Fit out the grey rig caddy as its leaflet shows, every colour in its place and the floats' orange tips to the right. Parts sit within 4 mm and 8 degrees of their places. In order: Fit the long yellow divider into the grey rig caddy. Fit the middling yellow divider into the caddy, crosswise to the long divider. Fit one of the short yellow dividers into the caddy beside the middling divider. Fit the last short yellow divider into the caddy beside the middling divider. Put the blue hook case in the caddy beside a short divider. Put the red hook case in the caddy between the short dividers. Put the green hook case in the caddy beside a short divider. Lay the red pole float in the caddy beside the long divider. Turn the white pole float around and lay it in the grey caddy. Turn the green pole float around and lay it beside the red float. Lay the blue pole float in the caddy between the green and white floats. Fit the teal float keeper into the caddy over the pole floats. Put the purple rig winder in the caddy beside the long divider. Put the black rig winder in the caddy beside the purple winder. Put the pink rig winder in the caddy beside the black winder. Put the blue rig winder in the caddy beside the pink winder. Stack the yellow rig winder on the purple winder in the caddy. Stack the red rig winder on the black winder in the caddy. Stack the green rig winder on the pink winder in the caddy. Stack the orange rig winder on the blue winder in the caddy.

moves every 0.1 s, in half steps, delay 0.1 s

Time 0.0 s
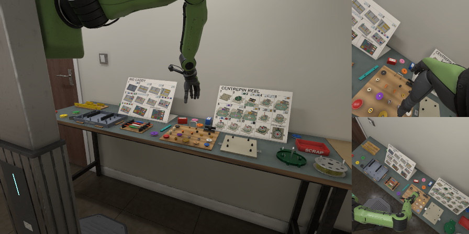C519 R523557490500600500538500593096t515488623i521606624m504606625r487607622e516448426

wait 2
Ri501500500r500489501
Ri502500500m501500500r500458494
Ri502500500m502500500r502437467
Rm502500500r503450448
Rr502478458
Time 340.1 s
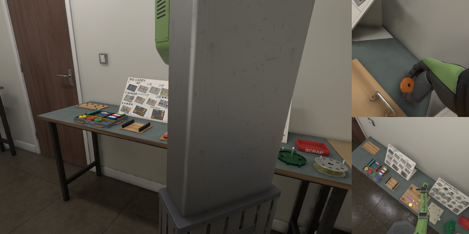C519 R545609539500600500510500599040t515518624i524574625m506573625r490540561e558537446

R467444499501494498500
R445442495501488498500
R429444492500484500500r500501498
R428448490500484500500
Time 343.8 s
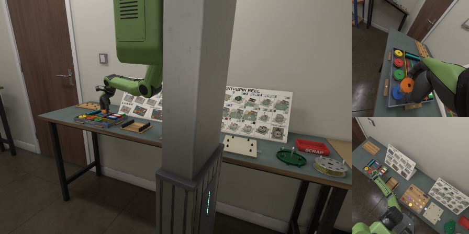C519 R395589527500600500436500577040t515518624i524574625m506573625r490543555e473540469

hold
hold
R502524501
R499546502500498500500
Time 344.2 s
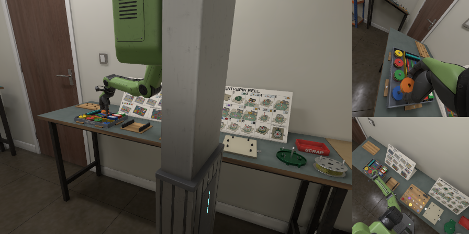C519 R395589527500600500436500577040t515518624i524574625m506573625r490543555e473540469

R499550504
R499538504500498500500
R499528502
R500520500500498500500
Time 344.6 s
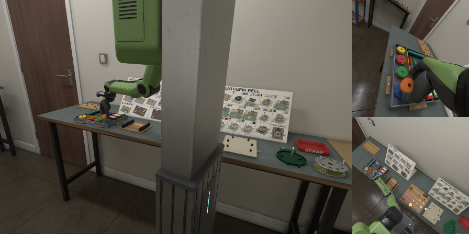C519 R394598528500600500435500576040t515518624i524574625m506573625r490543555e472539469

R500512500
R500510500
R500510500
R500510500
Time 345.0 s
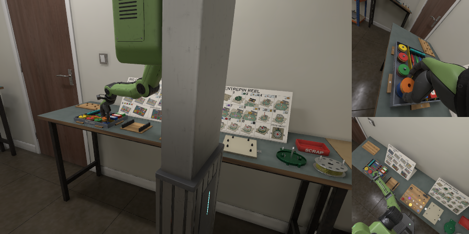C519 R394601528500600500434500575040t515518624i524574625m506573625r490543555e471539469

R500510500
R500508500
hold
hold
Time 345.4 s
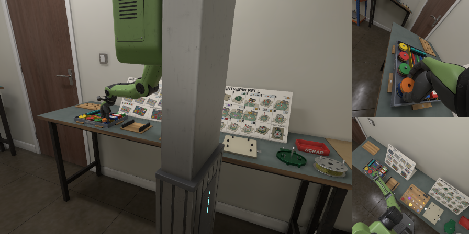C519 R394604528500600500434500575040t515518624i524574625m506573625r490543555e470538470

hold
R500508500
R500516500
R501518498500498500500
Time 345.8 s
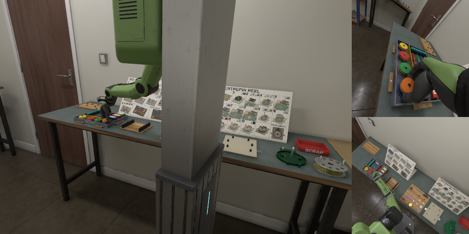C519 R394605528500600500434500575040t515518624i524574625m506573625r490543555e470538470

R500512500
R500506500
R500502500
R500500500
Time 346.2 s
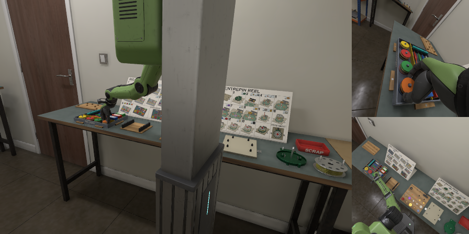C519 R394607528500600500433500575040t515518624i524574625m506573625r490543555e469538470

hold
Rt501514498i499493499m500493499
Rt500505500i500498500m500498500
Rt500499500i500501500m500501500
Rt500498500i500502500m500502500
Rt500497500i500503500m500503500
Rt500497500i500504500m500504500
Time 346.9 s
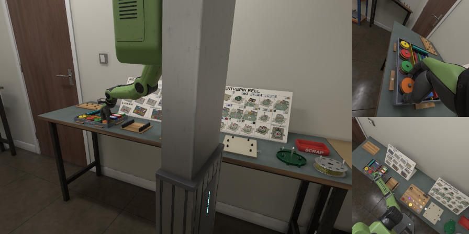C519 R394607528500600500433500575044t515516625i524575626m506575626r490543555e469538470

Rm500504500r500500501
Rt500499500r500498505
R500498500
R500488500
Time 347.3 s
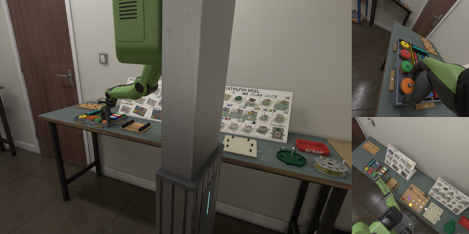C519 R394607528500600500433500575050t515514625i524579626m506579626r490542557e469538470

R500476500500502500500
R499460504501502498500r500500502
R497448510503500497500t500497500i500504500m500504500r500500504
R493432523506494493500t500494500i500506500m500506500r500500504
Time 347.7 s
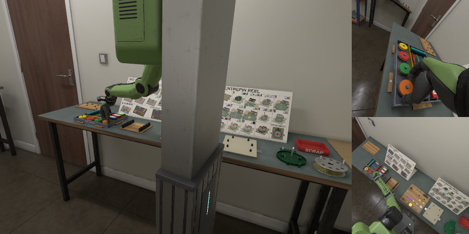C519 R394603528500600500434500575051t515514625i524579626m506580626r490541561e470538470

R490424535509490490500t500495500r500500503
R487420546512488489500r500500502
R488424551512484487500
R486424556513482485500
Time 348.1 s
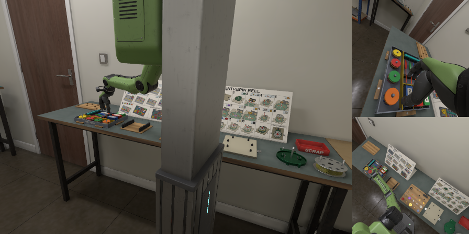C519 R393588535506600506430500571061t515508625i524585626m506585626r490541565e468535474

R488428557513482483500
R489438553513484485500
R492452543510486488500
R495470526506492493500
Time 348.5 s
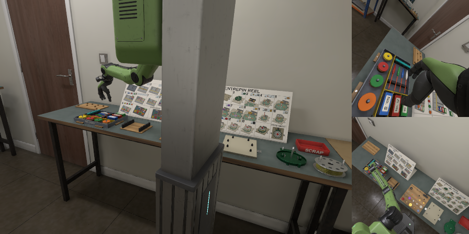C519 R391574547515597516422502562062t515508625i524585626m506586626r490541566e462526481

hold
hold
hold
hold
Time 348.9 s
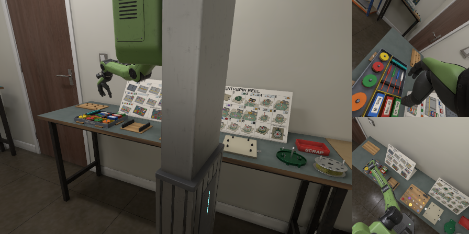C519 R390570550518597519420503559062t515508625i524585626m506586626r490541566e460523483

hold
hold
hold
hold
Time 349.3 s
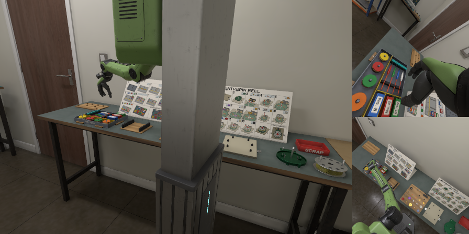C519 R390570550517597519420503559062t515508625i524585626m506586626r490541566e460523483

hold
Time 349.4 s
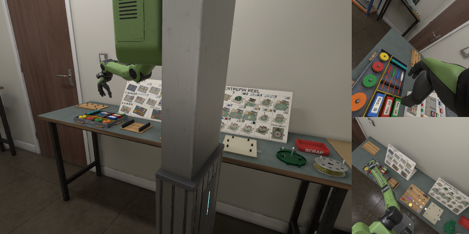C519 R390570550517597519420503559062t515508625i524585626m506586626r490541566e460523483

R500500500
done
